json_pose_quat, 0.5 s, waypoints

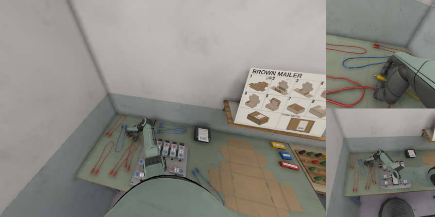R 581 337 -2, -30 17 -94, 49 87 0, 13, tips 22 33 128, 23 79 130, 8 52 90, -13 48 80. Base. Head 7 46. Camera 110 9 893, 69 8 -72, 11 -99 0
{"arm": {"position": [0.581, 0.337, -0.002], "rotation": [0.170, -0.249, -0.952, -0.044], "gripper": 0.013, "thumb": [0.022, 0.033, 0.128], "index": [0.023, 0.079, 0.130], "middle": [0.008, 0.052, 0.090], "ring": [-0.013, 0.048, 0.080]}, "base": [0.000, 0.000, 0.000], "head": [0.115, 0.801]}

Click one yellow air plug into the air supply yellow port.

{"arm": {"position": [0.583, 0.335, -0.008], "rotation": [0.167, -0.251, -0.953, -0.039], "thumb": [0.022, 0.034, 0.129], "index": [0.023, 0.080, 0.131], "ring": [-0.014, 0.048, 0.080]}}
